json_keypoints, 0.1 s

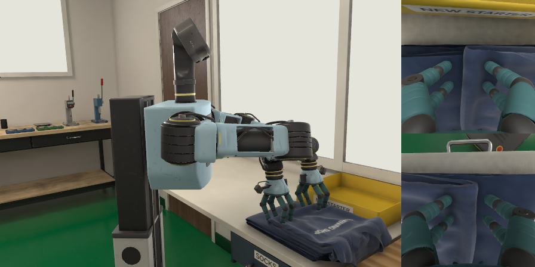R 348 110 64, 9 -13 -99, -62 77 -16, 48, tips 18 -32 131, 19 32 131, -19 32 131, -19 -32 131. L 495 225 64, 10 -12 -99, 61 -77 16, 48, tips 19 32 131, 19 -32 131, -19 -32 131, -19 33 131. Base. Camera 176 -928 532, -8 98 -16, 100 8 -3
{"right": {"points": [336.3, 124.9, 182.6, 368.3, 83.8, 69.3, 326.8, 136.0, 58.8], "thumb": [18.2, -31.8, 130.6], "index": [18.6, 32.0, 130.8], "middle": [-18.6, 32.1, 131.0], "ring": [-18.6, -32.1, 131.2]}, "left": {"points": [482.1, 239.3, 182.1, 515.5, 198.4, 69.1, 473.6, 251.2, 58.2], "thumb": [18.7, 32.0, 130.9], "index": [18.6, -32.5, 130.9], "middle": [-18.6, -32.4, 131.2], "ring": [-18.6, 32.5, 130.9]}, "base": [0.0, 0.0, 0.000]}

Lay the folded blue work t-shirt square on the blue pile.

{"right": {"points": [336.5, 124.1, 179.1, 368.2, 83.4, 65.6, 326.8, 136.5, 55.4], "thumb": [18.2, -32.1, 130.6], "index": [18.6, 32.3, 130.8], "middle": [-18.6, 32.6, 131.0], "ring": [-18.6, -31.8, 130.7]}, "left": {"points": [482.1, 239.2, 178.3, 515.4, 198.4, 65.2, 473.8, 250.9, 54.4], "thumb": [18.7, 31.9, 130.9], "index": [18.6, -32.5, 131.0], "middle": [-18.6, -32.5, 131.3], "ring": [-18.6, 32.8, 130.9]}}
